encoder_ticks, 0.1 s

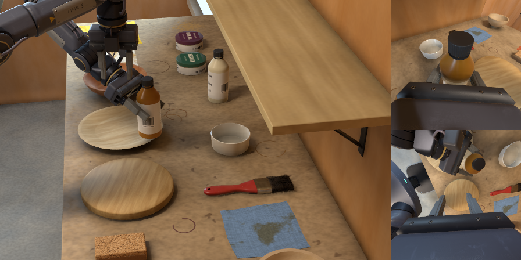R joints -33 43 0 49 -17 99 132, 518 -7 270, 0 1 -100, 98 -18 0, 52. L joints 5 34 17 104 -58 -7 18, 604 43 130, 67 -55 -50, -63 -77 0, 61. Torso joints 500. Camera 491 -1422 975, 13 84 -53, 99 -16 -1
1677,2533,2051,2610,1857,3169,3555,52,2101,2435,2247,3236,1386,1965,2258,61,500

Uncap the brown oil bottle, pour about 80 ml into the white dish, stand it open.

1669,2563,2039,2574,1865,3175,3621,52,2156,2419,2337,3299,1304,1967,2285,51,499
